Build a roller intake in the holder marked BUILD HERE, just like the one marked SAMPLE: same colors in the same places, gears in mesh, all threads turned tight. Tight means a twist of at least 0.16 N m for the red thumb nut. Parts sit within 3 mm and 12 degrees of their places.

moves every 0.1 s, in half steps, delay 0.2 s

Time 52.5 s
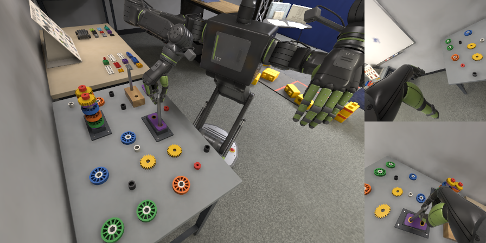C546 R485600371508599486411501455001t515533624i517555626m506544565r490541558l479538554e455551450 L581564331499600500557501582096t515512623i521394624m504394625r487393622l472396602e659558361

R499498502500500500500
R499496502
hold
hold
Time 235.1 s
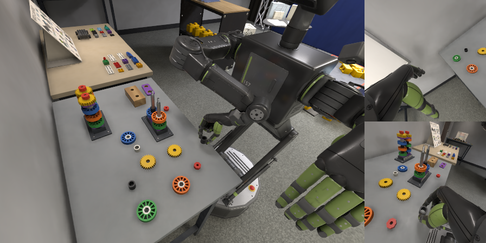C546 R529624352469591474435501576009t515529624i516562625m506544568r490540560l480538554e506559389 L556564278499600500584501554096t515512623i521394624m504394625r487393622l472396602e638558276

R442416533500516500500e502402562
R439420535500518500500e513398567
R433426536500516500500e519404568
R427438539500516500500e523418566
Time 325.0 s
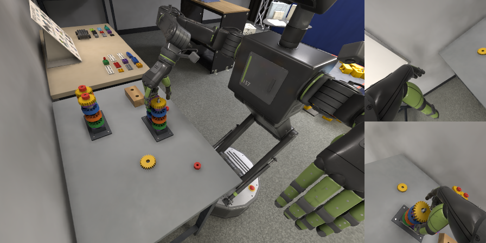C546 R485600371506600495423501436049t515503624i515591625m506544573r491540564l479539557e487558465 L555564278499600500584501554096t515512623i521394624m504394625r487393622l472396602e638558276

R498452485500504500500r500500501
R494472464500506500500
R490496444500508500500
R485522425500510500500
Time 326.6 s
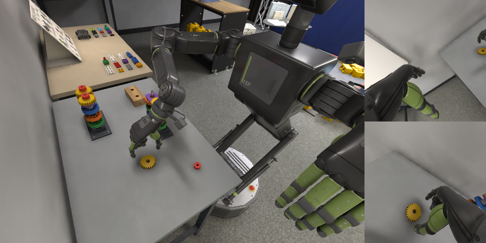C546 R478628334504600495411501455049t515503624i515591625m506544574r490540566l478539559e486567424 L556564278499600500584501554096t515512623i521394624m504394625r487393622l472396602e638558276

hold
hold
R502516497498502499500
R505532491
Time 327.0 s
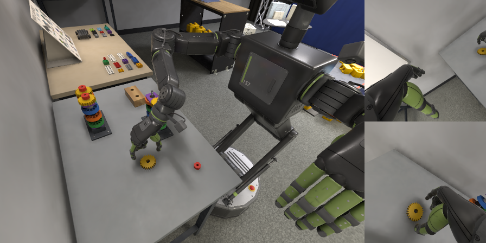C546 R479629333503600494411501455049t515503624i515591625m506544574r490540566l478539559e486568424 L556564278499600500584501554096t515512623i521394624m504394625r487393622l472396602e638558276

R505538491
R503534495
R503524499
R501512503
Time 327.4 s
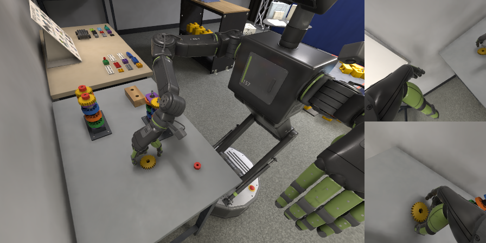C546 R479636331504600494410501456049t515503624i515591625m506544574r490540566l478539559e486572421 L556564278499600500584501554096t515512623i521394624m504394625r487393622l472396602e638558276

hold
hold
hold
Rt500506500i500495500
hold
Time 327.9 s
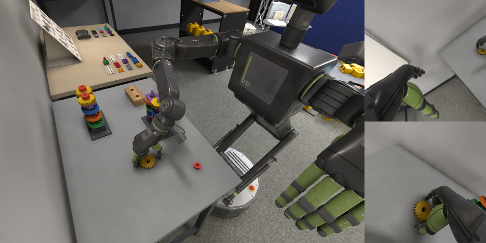C546 R479639331504600494410501456049t515503624i515591625m506544574r490540566l478539559e486574421 L556564278499600500584501554096t515512623i521394624m504394625r487393622l472396602e638558276

Rt500506500i500495500
Rt500505500i500495500
Rt500505500i500495500
Rt500505500i500495500
Rt500504500i500495500
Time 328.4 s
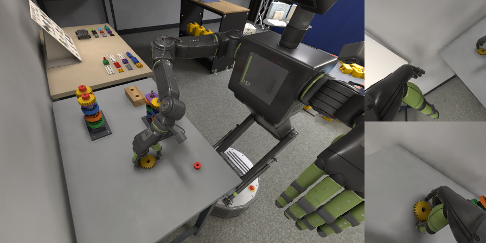C546 R479639331504600494410501456041t515509624i515586625m506544574r490540566l478539559e486574421 L556564278499600500584501554096t515512623i521394624m504394625r487393622l472396602e638558276

Rt500504500i500495500
Rt500499500i500499500
Rt500504500i500496500m500500499
Rt501508500i501491500m500500497r500500497l501501498
hold
Rt501509499i501491499m500500497r500500497l501501497
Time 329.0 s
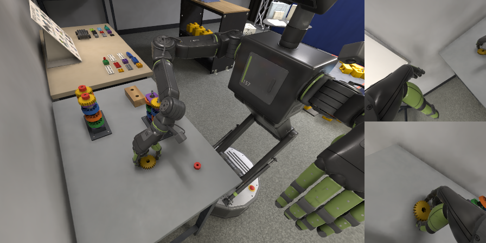C546 R479639331504600494410501456035t515512624i515581625m506544574r490540566l478539559e486574421 L556564278499600500584501554096t515512623i521394624m504394625r487393622l472396602e638558276

Rt500509499i501491499m500500497r500500497
Rm500500497l500500498
Rm500500497r500500497l500500498
hold
Ri500493499m500500498r500500498l501499499
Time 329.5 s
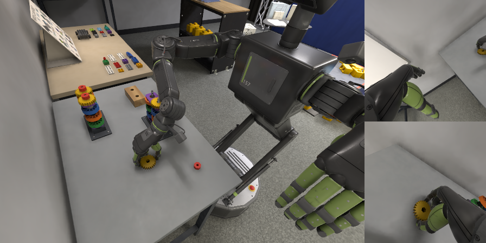C546 R479639331504600494410501456034t515513624i515580625m506544569r490540561l479540556e486574421 L556564278499600500584501554096t515512623i521394624m504394625r487393622l472396602e638558276

hold
hold
Ri501492500l501499500
Rt500507500
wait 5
R500478507500502500500
R499454513500504500500
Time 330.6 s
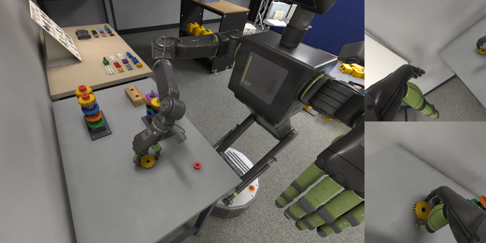C546 R479639331504600494410501456034t515513625i515580625m506544566r491540559l480538554e486574421 L556564278499600500584501554096t515512623i521394624m504394625r487393622l472396602e638558276

R495428527499508502500
R495414542500512500500
R494408552500516500500
R494408560500516500500
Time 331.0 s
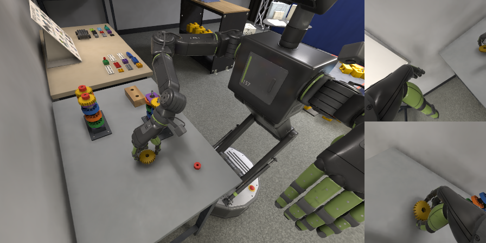C546 R479630334503600494409500459034t515513625i515580626m506544566r491540559l480538554e486569424 L555564278499600500584501554096t515512623i521394624m504394625r487393622l472396602e638558276

R494410564500516500500
R492412566500516500500
R489416571501516498500
R489422575503516499500
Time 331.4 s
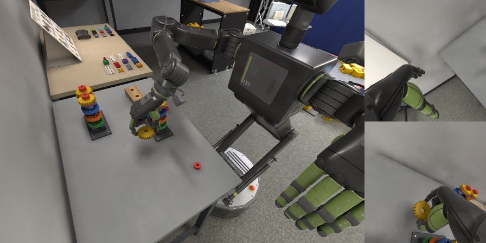C546 R477611346502600493405500470034t515513625i515580626m506544566r491540559l480538554e485559434 L556564278499600500584501554096t515512623i521394624m504394625r487393622l472396602e638558276

R488430584502516501500
R488442591500516500500
R488462596500516500500
R488484596501516498500
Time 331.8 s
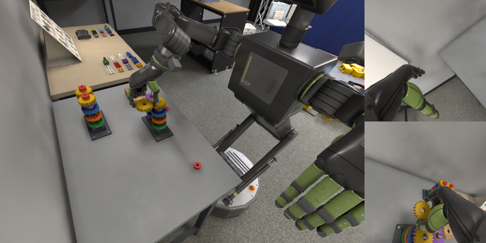C546 R474594362501600493402500482034t515513625i515580626m506544566r491540559l480538554e486551447 L556564278499600500584501554096t515512623i521394624m504394625r487393622l472396602e638558276

R489498580501512498500
R492508559500508500500
R497508536502506501500
R499504521
